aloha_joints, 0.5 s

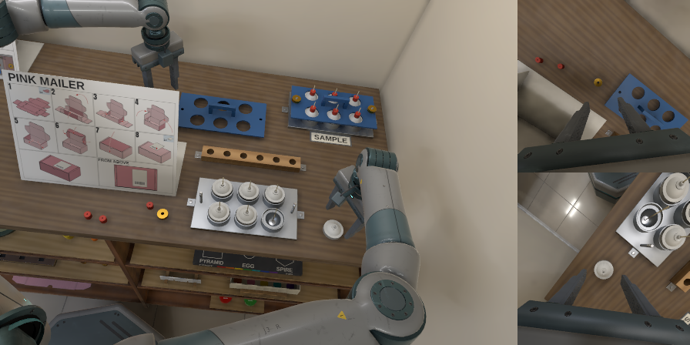R joints 86 45 -101 70 -88 76 -125, 711 -418 71, 0 0 -100, 50 86 0, 82. L joints 85 28 -89 72 86 -88 -61, 732 202 132, 0 0 -100, 97 -26 0, 67. Torso joints 788. Base. Camera 171 -388 950, 50 22 -84, 55 -83 12
[1.486, 0.492, -1.550, 1.260, 1.502, -1.528, -1.067, 0.52, 1.495, 0.792, -1.754, 1.215, -1.544, 1.324, -2.190, 0.64, 0.788, 0.000, 0.000, 0.000]

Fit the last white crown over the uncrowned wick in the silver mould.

[1.486, 0.491, -1.550, 1.259, 1.502, -1.527, -1.067, 0.52, 1.472, 0.785, -1.756, 1.204, -1.551, 1.302, -2.192, 0.64, 0.788, 0.000, 0.000, 0.000]
